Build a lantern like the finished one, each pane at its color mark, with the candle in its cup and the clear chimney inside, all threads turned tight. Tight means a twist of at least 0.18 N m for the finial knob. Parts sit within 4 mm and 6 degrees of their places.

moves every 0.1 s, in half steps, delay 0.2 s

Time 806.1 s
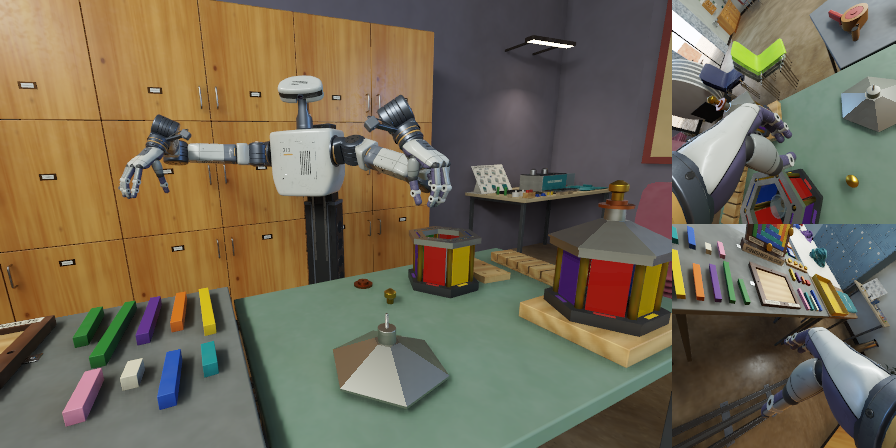C513 R355524493500600500465500406096t515488623i521606624m504606625r487607622l472604602e330492590 L547527424499600501437499578022t515472624i523435626m506434626r490460566l478461559e566518508

hold
hold
hold
B502498500
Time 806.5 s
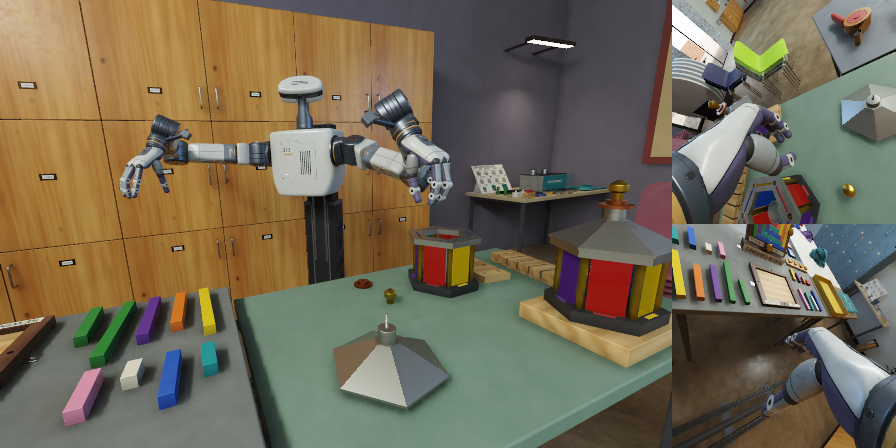C513 R355523493500600500465500406096t515488623i521606624m504606625r487607622l472604602e330492590 L547526422500600500436500577022t515472624i523435626m506434626r490460566l478461559e564518506

B508492500
B517482500
B527472500
B535464500
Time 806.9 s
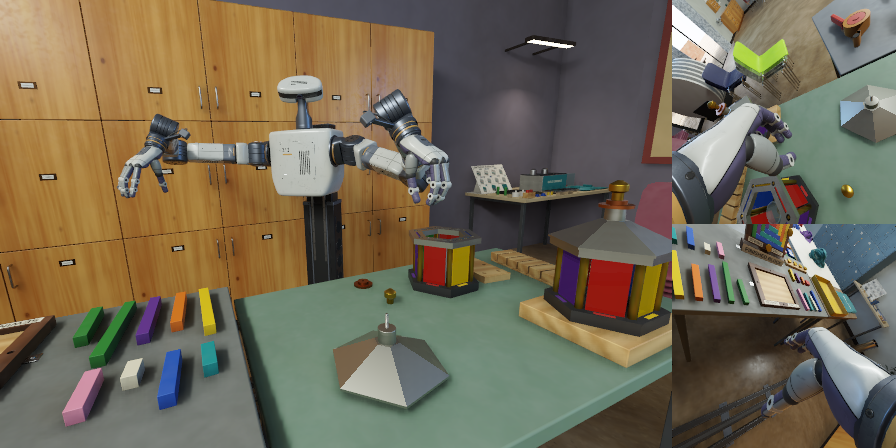C513 R352523491499600500465500406096t515488623i521606624m504606625r487607622l472604602e325492589 L544526420500600499436500577022t515472624i523435626m506434626r490460566l478461559e560518504

B540458500
B543455501
B542456501
B539460500
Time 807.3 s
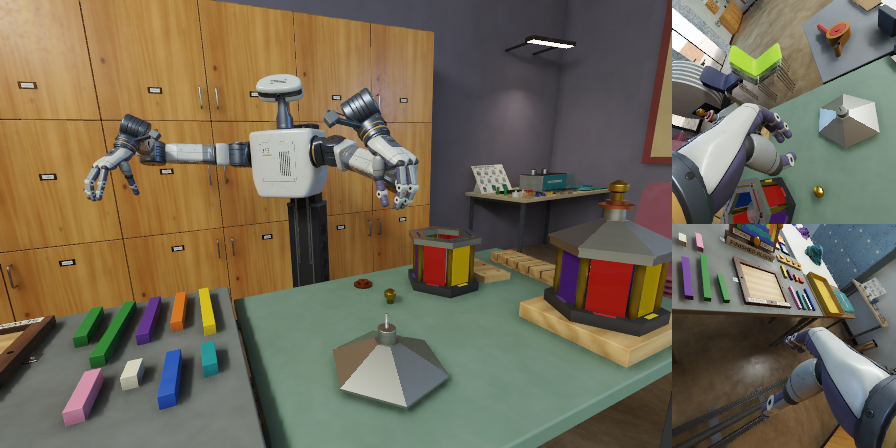C513 R332524483500600500465500406096t515488623i521606624m504606625r487607622l472604602e310492582 L524526412500600500436500577022t515472624i523435626m506434626r490460566l478461559e545518497

B534466500
B526473500
B516482500
B506493500
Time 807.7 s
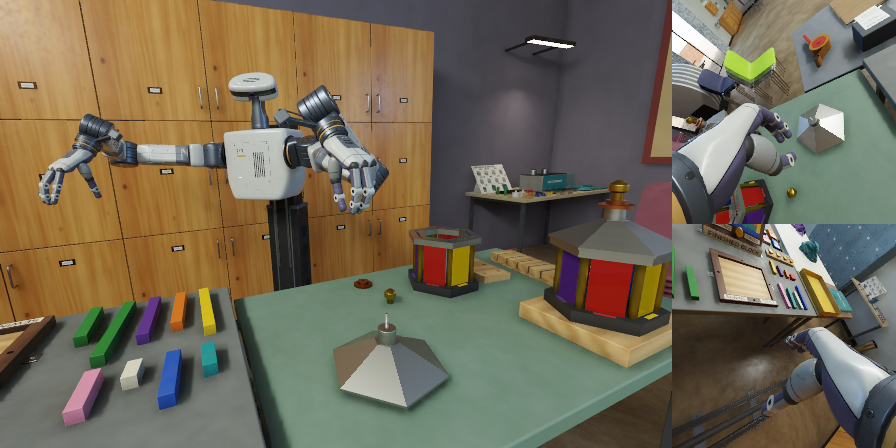C513 R309524472500600500465500406096t515488623i521606624m504606625r487607622l472604602e284492570 L501526401500600500436500577022t515472624i523435626m506434626r490460566l478461559e519518486

hold
hold
hold
hold
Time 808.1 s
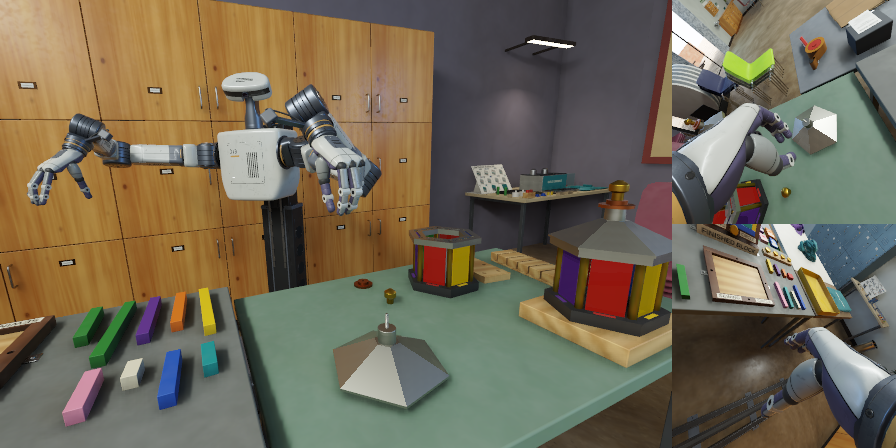C513 R308523472500600500465500406096t515488623i521606624m504606625r487607622l472604602e282492570 L500526401500600500436500577022t515472624i523435626m506434626r490460566l478461559e517518485

hold
hold
hold
hold
